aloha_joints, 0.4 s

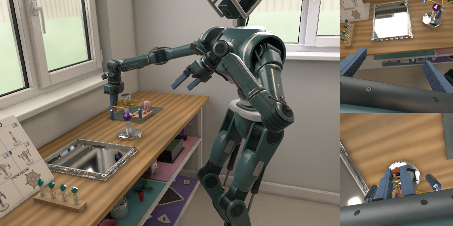R joints 73 37 -74 66 -112 87 75, 594 -300 163, 9 -10 -99, -74 -67 0, 15. L joints 28 52 -3 144 -109 91 -1, 387 194 356, 59 -43 -68, -76 -60 -27, 110. Torso joints 434. Base. Camera 792 1293 660, -29 -90 -33, -95 31 -3
[0.492, 0.908, -0.058, 2.510, -1.896, 1.583, -0.020, 1.00, 1.272, 0.644, -1.294, 1.150, -1.956, 1.523, 1.315, 0.14, 0.434, 0.000, 0.000, 0.000]

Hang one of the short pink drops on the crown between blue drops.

[0.493, 0.908, -0.059, 2.509, -1.896, 1.583, -0.020, 1.00, 1.270, 0.644, -1.295, 1.150, -1.957, 1.519, 1.316, 0.31, 0.434, 0.000, 0.000, 0.000]
